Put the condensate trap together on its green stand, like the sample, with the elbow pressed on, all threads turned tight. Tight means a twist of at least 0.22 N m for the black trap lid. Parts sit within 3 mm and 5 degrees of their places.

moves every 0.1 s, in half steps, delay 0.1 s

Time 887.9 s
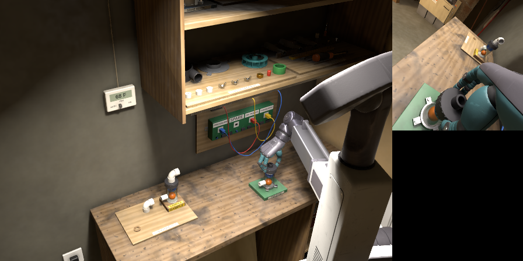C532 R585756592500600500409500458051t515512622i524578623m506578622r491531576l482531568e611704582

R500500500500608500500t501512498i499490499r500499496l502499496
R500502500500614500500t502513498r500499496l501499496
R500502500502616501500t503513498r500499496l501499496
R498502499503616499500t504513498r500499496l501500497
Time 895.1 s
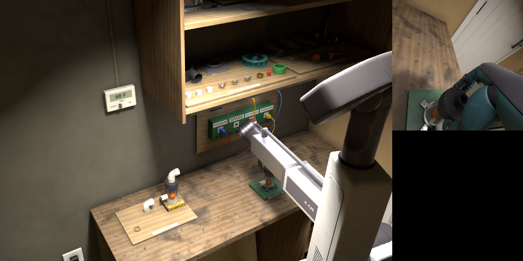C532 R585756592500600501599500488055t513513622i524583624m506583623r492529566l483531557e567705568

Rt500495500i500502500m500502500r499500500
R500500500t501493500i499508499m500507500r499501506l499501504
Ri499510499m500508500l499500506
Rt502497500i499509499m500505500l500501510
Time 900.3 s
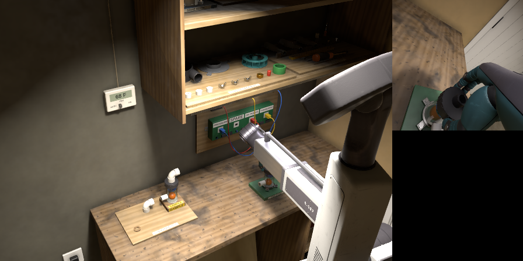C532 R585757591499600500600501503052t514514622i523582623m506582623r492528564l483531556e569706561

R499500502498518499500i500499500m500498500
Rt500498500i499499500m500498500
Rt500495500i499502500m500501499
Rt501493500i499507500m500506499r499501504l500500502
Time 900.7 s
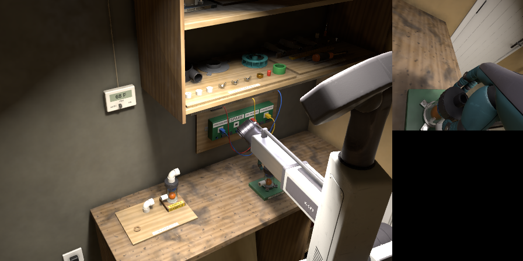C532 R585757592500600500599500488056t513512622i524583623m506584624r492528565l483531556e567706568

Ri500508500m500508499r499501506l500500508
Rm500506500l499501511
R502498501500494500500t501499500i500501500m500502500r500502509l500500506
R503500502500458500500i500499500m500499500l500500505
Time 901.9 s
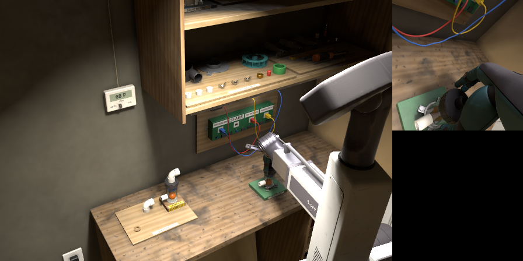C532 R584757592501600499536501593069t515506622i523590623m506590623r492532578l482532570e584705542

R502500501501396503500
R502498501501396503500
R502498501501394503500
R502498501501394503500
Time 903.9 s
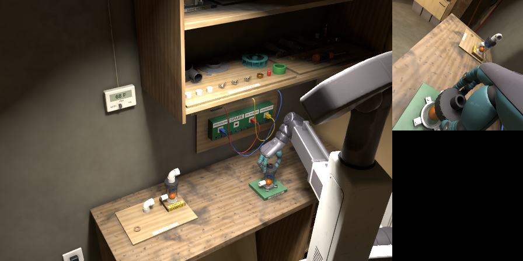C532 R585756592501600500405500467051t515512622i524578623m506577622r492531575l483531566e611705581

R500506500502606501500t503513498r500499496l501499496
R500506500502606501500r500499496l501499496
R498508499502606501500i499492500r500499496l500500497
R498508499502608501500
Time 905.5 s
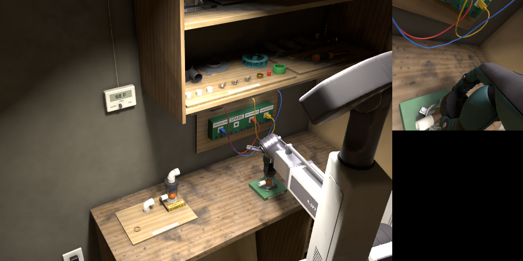C532 R584757592499600501540499591047t519515622i524574623m507579623r492529564l483531557e586706541

Rt501508498m499491498
hold
Rt501508499m498490499
R508504496498506499500t500508499m498489498
R508506496498520499500
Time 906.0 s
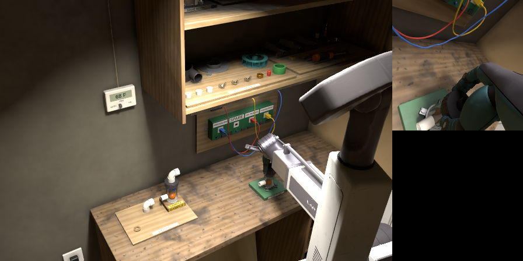C532 R584757592500600501544499590047t519515622i524575623m507580623r492529564l483531557e584706542

R508506496497536501500
R509504497497546501500i499495500m499490498
R508504496498546499500m499488498
R506502495498538499500m499486497
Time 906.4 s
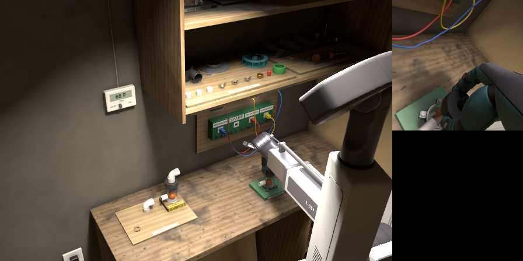C532 R584758593499600501564500577046t517516622i525574623m507580623r492529564l483531557e580706544

R506502495498528499500t501507499m499488497
Rm499489498
hold
Rm498488498
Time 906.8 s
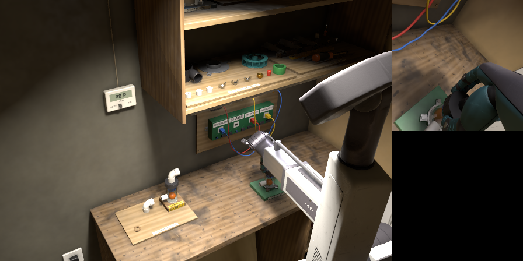C532 R584758593500600501574499567045t517517622i525573623m507580623r492529564l483531557e576706547

hold
hold
hold
Rt501506499m499490498
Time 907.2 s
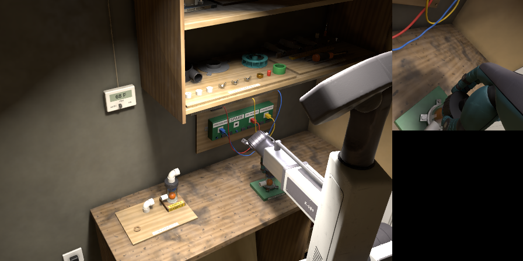C532 R584758592500600501574499567044t517516622i524572623m506580623r492529564l483531557e576706547

hold
Ri499498500
Rm500488497
hold
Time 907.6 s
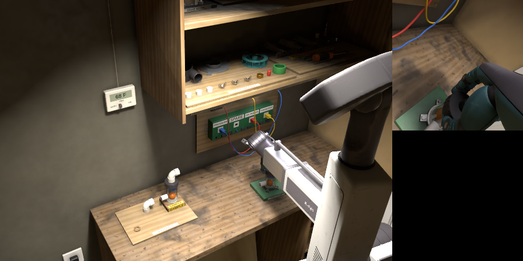C532 R584758592500600501575499567045t517516622i524572623m506580623r492529564l483531557e576706547

Rt501505500i499499500m500492499
Rt501504500
Rt500503500i499500500m500493499
Rt500501500i500501500m500494499l501500502
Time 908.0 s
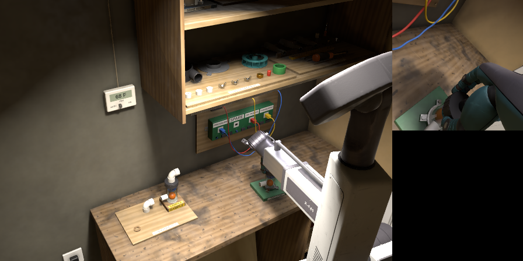C532 R584758592500600501575499566045t517516622i524572623m506579623r492529564l483531557e576706547

Ri500502500m500495499r499501501l501500503
Rt499500500i500503500r499501503l500500505
Ri500501500r499501504l500500506
Rt499502500i500498500m499493499
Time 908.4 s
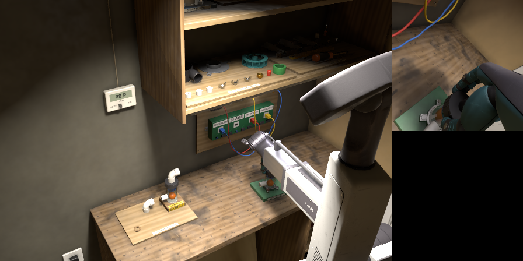C532 R585758592500600500575500566047t517515622i524575623m507579623r492529567l483531559e576706547

Rt499505499i500496499m499491498r500500499l501500501
Rt499506499i500496499m499490498r500500496l501500498
Rt500509499i500494499m500489498l501500497
Rt500511498m500487497r500500496
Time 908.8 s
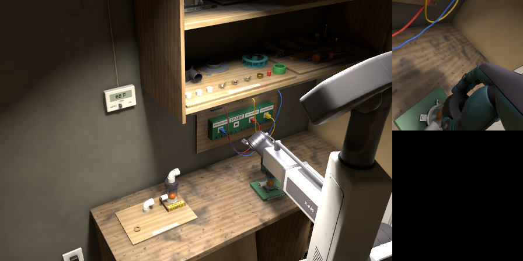C532 R585758592500600500575500566045t516515622i524572622m506578623r492530568l483531560e576706547

Rm500487497r500500496l501500498
Rt500512498i499496500
Rt499510499m500490498
Rt499509499i499497500
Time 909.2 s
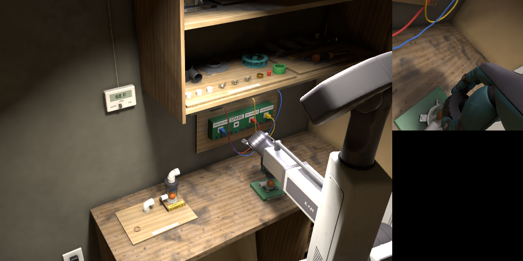C532 R585758592500600500575500566044t516515622i524571623m506578623r492529565l483531557e576706547

Rt499507499i500498499m500491498r500500498
Rt499505500i500499500m500492499r500500499l501500502
Rt499504500i500501500m500493499r499500501l501500503
Rt499503499m500494499r499500503l500500505
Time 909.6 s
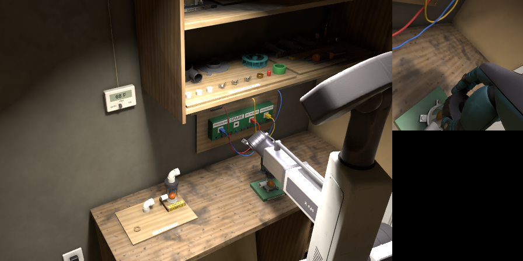C532 R585758592500600500575500566045t516514622i524571623m507578623r492529564l483531557e576706547

Rr499500504l500500506
Rt499503499r500500504l500500506
Rt499502500i500501500m500495499r500501503
Rr500501503l500501504
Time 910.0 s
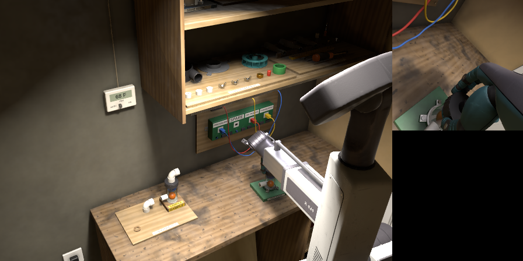C532 R585758592500600500575500566045t516514622i524572623m507578623r492529571l483531563e576706547

Ri500499500l500501503
Rt499504499m500494499
Rr500500499l501500501
Rl501500500
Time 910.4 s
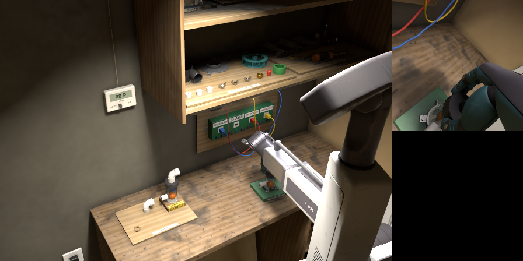C532 R585758592500600500575500566046t516514622i524572623m507578623r492530573l482531565e576706547

Rt499503500
Rt499502500l501500501
Ri500501500r499500500
Ri499500500m500495500r500500501l500501502
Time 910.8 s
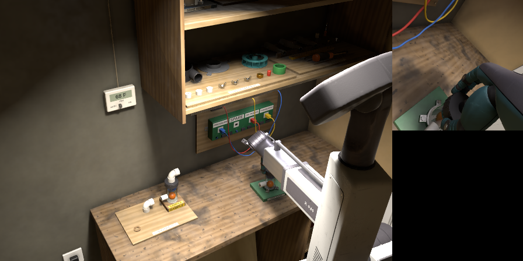C532 R585758592500600500575500566046t516513622i524572623m507578623r492530573l483531565e576706547

Rl500501502
Rt499502499r500500501l500501502
R502502501
Ri501500500l500500502
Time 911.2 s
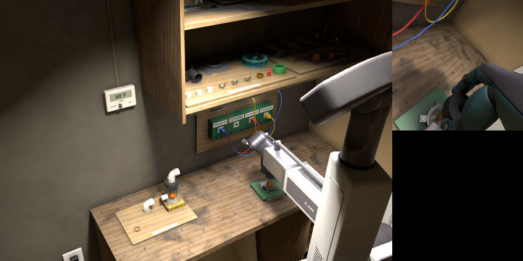C532 R585758592500600500575500566046t516513622i523572623m507578624r492531575l482532567e576706547

Rt499503500m499494499
Rt499507500i500497500m499491498r500500498l501500500
Rt500511498i499495499m499490497r500499496l502500496
Rt500509499i499497500m500492498
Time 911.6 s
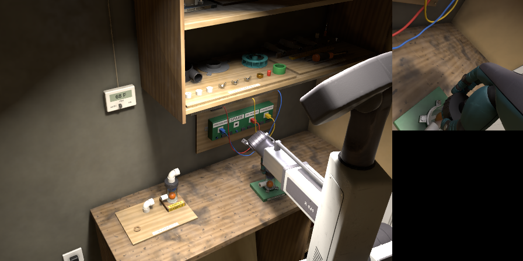C532 R585758592500600500575499566046t516513622i524571623m506577624r492531575l482531567e576706547

Rt500507499i500499500m500494499r500499496l502500496
Rt499505499r500499496l501500497
Rt499504500i500501500m500495499l500500499
Rt499503500r500500499l500500501
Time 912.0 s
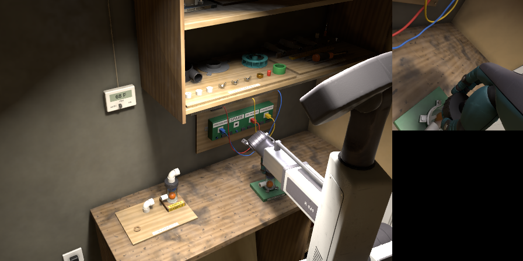C532 R585758592500600500575500566045t516514622i524571623m506577624r492529570l483531562e576706547

Rm500495499r500501501l500500503
Rt499503499r500501502l500500504
Rt499503499m500496499r499501502l500500504
Rr499500502
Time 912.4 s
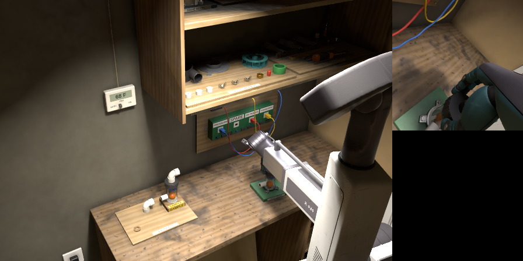C532 R585758592500600500575500566046t516513622i523572623m506577623r492530572l482531564e576706547

Rt499502500r500500502l500501503
hold
Rr500500501
hold
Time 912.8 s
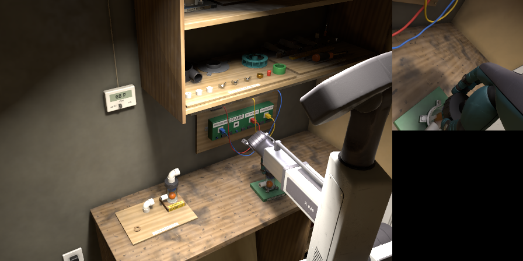C532 R585758592500600500575500566046t516513622i523572623m506577623r492530575l482532567e576706547

Rl501500501
hold
Ri500501500l501500501
hold
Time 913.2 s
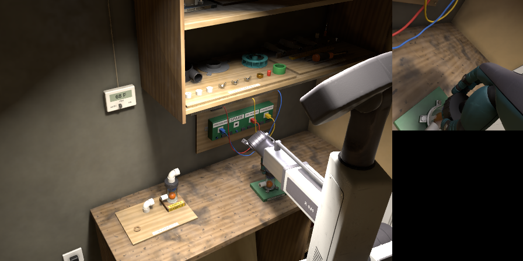C532 R585758592500600500575500566046t516513623i523572623m506577623r492530576l482531568e576706547

hold
hold
hold
Rr500501500
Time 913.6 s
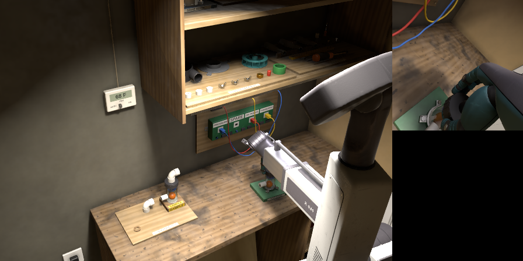C532 R585758592500600500575500566047t516513623i523573623m506577623r492530576l482531568e576706547

hold
hold
hold
hold
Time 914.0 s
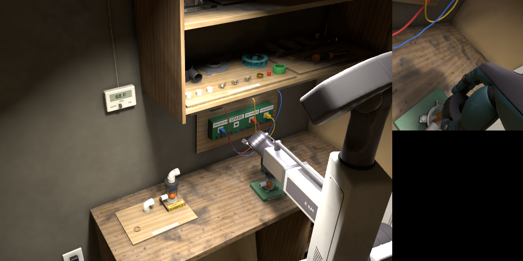C532 R585758592500600500575500566047t516513623i523573623m506577623r492531576l482531568e576706547

hold
hold
hold
hold
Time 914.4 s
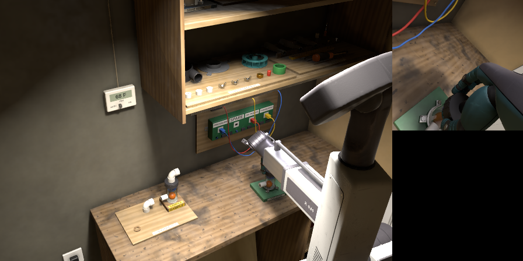C532 R585758592500600500575500566047t516513623i523573623m506577623r492531576l482531568e576706547

hold
hold
hold
hold
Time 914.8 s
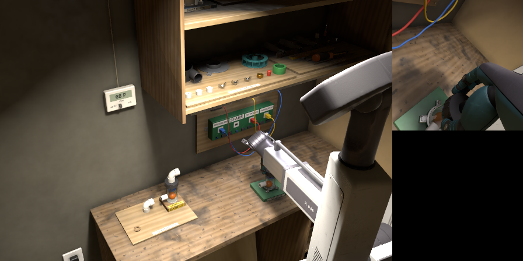C532 R585758592500600500575500566047t516513623i523573623m506577623r492531576l482531568e576706547

hold
hold
hold
hold
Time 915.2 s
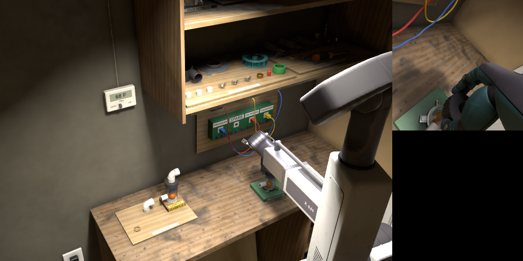C532 R585758592500600500575500566047t515513623i523573623m506577623r492531576l482531568e576706547

hold
Rt500502500m500497500
Rt500501500m500499500
Rt500499500m500501500
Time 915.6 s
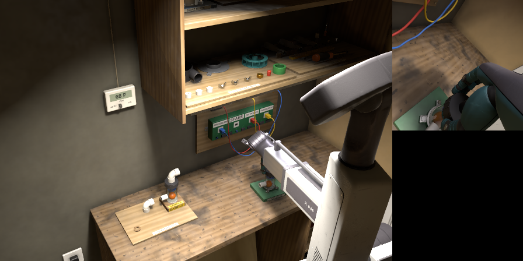C532 R585758592500600500575500566047t516513623i523573623m506577623r492531576l482531568e576706547

Ri500501500
Rt500499500i500502500m500501500
Rt500499500i500502500m500501500
Rt500497500i500503500m500503500
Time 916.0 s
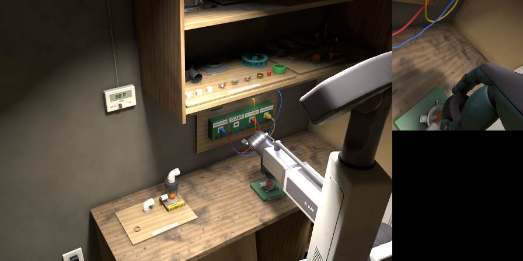C532 R585758592500600500575500566049t516512623i523574623m506579623r492531576l482531568e576707547

Rt500495500i500507500m500506500r500500501l500500501
Rt500495500i500512500m500507500
Rt499498500i500510500l500501502
Rt499501500r500500501
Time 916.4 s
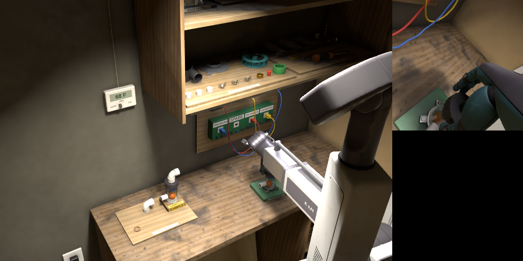C532 R585758592500600500575500566062t516507623i524583623m506585623r492531577l482531569e576707547

hold
Ri500501500m500501500
R502484501t500499500i500502500m500502500l500500501
R502466501t500504500i500501500m500499500
R487446498499496502500t500506500i500496500m500495500
